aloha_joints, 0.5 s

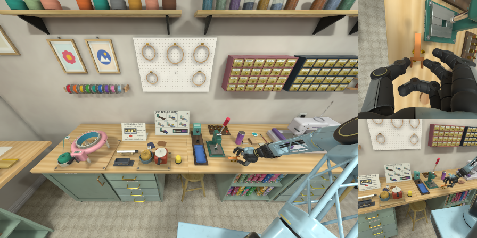R joints 52 52 29 108 25 18 -67, 705 -223 105, 38 33 -86, 90 8 43, 31, tips 0 -29 177, 30 45 178, 0 25 179, -30 -25 119. Torso joints 599. Base. Camera 27 213 966, 80 9 -59, 12 -99 0
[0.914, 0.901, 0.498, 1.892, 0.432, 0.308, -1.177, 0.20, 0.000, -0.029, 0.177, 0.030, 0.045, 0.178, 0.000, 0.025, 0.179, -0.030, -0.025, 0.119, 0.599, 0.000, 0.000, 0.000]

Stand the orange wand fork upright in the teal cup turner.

[1.080, 0.953, 0.858, 2.277, 0.240, -0.304, -1.516, 0.11, 0.000, -0.019, 0.174, 0.030, 0.045, 0.178, 0.000, 0.011, 0.174, -0.030, -0.025, 0.119, 0.599, 0.000, 0.000, 0.000]
